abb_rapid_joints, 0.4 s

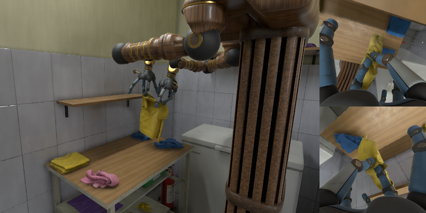R joints 55 84 -93 142 66 -92 73, 526 -177 398, 30 -1 -95, 93 22 29, 2, tips 0 -7 180, 115 0 177, 0 14 180, -115 0 177. L joints 0 87 -84 78 -105 93 46, 715 -197 440, 19 0 -98, 84 -52 16, 1, tips 0 6 180, 115 0 177, -1 -15 179, -123 0 175. Torso joints 527. Base. Camera -196 890 592, 57 -81 -17, -82 -58 3
T_ROB_R: MoveAbsJ [55.0,84.0,-93.5,141.7,65.6,-92.0,73.2], vmax, fine, tool0;
T_ROB_R: g_MoveTo 1.6;
T_ROB_R: Set_thumb [0.0,-7.1,180.0];
T_ROB_R: Set_index [115.3,0.2,177.0];
T_ROB_R: Set_middle [-0.1,14.1,180.0];
T_ROB_R: Set_ring [-115.3,-0.1,177.2];
T_ROB_L: MoveAbsJ [-0.1,87.3,-84.3,78.0,-104.9,92.7,46.0], vmax, fine, tool0;
T_ROB_L: g_MoveTo 1.1;
T_ROB_L: Set_thumb [0.0,5.7,179.8];
T_ROB_L: Set_index [115.5,-0.1,177.1];
T_ROB_L: Set_middle [-0.6,-15.1,179.5];
T_ROB_L: Set_ring [-122.8,0.0,174.9];
Set_torso [527.0];
Set_base [0.0,0.0,0.0];

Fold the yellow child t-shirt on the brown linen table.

T_ROB_R: MoveAbsJ [50.3,80.9,-100.0,139.6,57.5,-91.3,76.1], vmax, fine, tool0;
T_ROB_R: g_MoveTo 0.0;
T_ROB_R: Set_thumb [0.0,2.9,174.4];
T_ROB_R: Set_index [115.3,0.2,176.9];
T_ROB_R: Set_middle [0.1,-0.1,172.2];
T_ROB_R: Set_ring [-115.2,-0.1,177.3];
T_ROB_L: MoveAbsJ [4.1,84.6,-89.2,84.2,-111.5,87.2,41.9], vmax, fine, tool0;
T_ROB_L: g_MoveTo 0.4;
T_ROB_L: Set_thumb [0.0,-4.3,174.1];
T_ROB_L: Set_index [115.4,-0.1,177.1];
T_ROB_L: Set_middle [-0.1,-2.0,172.3];
T_ROB_L: Set_ring [-128.3,0.0,171.3];
Set_base [0.1,-0.2,0.0];
